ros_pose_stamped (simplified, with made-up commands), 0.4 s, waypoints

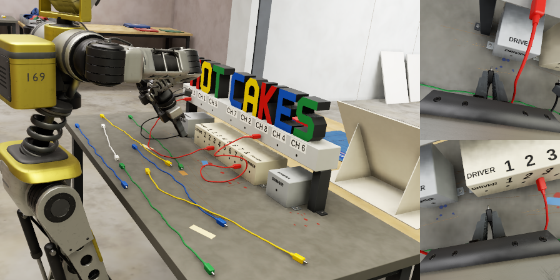R 514 93 57, 49 -9 -87, -17 -99 0, 12. L 542 281 74, 49 -8 -87, -17 -99 0, 12. Base. Camera -433 -1202 557, 61 73 -31, 78 -62 8
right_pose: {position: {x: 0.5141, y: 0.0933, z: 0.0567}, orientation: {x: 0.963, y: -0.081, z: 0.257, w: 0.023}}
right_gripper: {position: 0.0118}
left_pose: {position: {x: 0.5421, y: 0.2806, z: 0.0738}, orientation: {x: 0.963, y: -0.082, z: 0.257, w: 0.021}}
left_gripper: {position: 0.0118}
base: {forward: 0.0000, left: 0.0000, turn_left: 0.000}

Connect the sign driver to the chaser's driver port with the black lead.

right_pose: {position: {x: 0.5316, y: 0.0951, z: 0.0475}, orientation: {x: 0.962, y: -0.085, z: 0.257, w: 0.024}}
right_gripper: {position: 0.0000}
left_pose: {position: {x: 0.5582, y: 0.2687, z: 0.0624}, orientation: {x: 0.962, y: -0.082, z: 0.259, w: 0.021}}
left_gripper: {position: 0.0000}
